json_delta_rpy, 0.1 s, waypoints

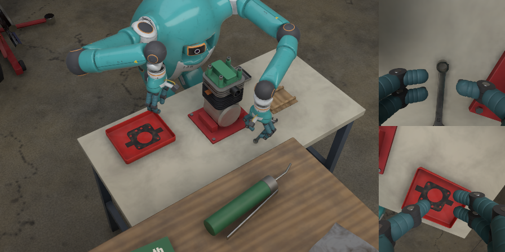R 413 -353 275, 0 -1 -100, 48 -88 1, 28, tips 0 -23 145, 12 22 147, -12 22 147. L 580 -10 56, 1 -1 -100, -95 -32 0, 30, tips 0 25 130, 12 -23 131, -12 -23 131. Base. Camera 1367 -857 1374, -55 37 -75, 56 83 -1

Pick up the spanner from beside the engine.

{"right": {"position": {"x": -0.1, "y": 0.2, "z": -0.8}, "thumb": {"thumb_x": 0.0, "thumb_y": 0.4, "thumb_z": 0.0}, "index": {"index_x": 0.0, "index_y": -0.4, "index_z": 0.0}, "middle": {"middle_x": 0.0, "middle_y": 0.1, "middle_z": -0.1}}, "left": {"position": {"x": 1.4, "y": -0.2, "z": -18.1}, "rotation": {"roll": -0.1, "pitch": 0.1, "yaw": 0.4}, "grip": 0.21, "thumb": {"thumb_x": 0.0, "thumb_y": -4.2, "thumb_z": -1.5}, "index": {"index_x": 0.0, "index_y": 2.6, "index_z": -0.5}, "middle": {"middle_x": 0.0, "middle_y": 0.5, "middle_z": 0.1}}, "base": {"forward": 0.1, "left": -0.1, "turn_left": 0.0}}
